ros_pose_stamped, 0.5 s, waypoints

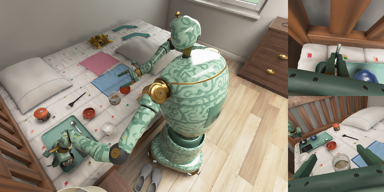R 502 213 211, 35 88 -32, 93 -37 0, 110. L 311 798 88, 2 65 -76, 100 -3 0, 7. Base. Camera -158 587 923, 48 -44 -76, -65 -76 2
right_pose: {position: {x: 0.5017, y: 0.2126, z: 0.2113}, orientation: {x: -0.673, y: -0.453, z: -0.484, w: 0.328}}
right_gripper: {position: 0.1098}
left_pose: {position: {x: 0.3110, y: 0.7976, z: 0.0877}, orientation: {x: -0.673, y: -0.652, z: -0.250, w: 0.243}}
left_gripper: {position: 0.0068}
base: {forward: 0.0000, left: 0.0000, turn_left: 0.000}

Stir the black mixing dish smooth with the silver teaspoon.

right_pose: {position: {x: 0.5023, y: 0.2127, z: 0.2110}, orientation: {x: -0.673, y: -0.453, z: -0.484, w: 0.328}}
left_pose: {position: {x: 0.2887, y: 0.7992, z: 0.1012}, orientation: {x: -0.442, y: -0.768, z: -0.230, w: 0.402}}
left_gripper: {position: 0.0000}
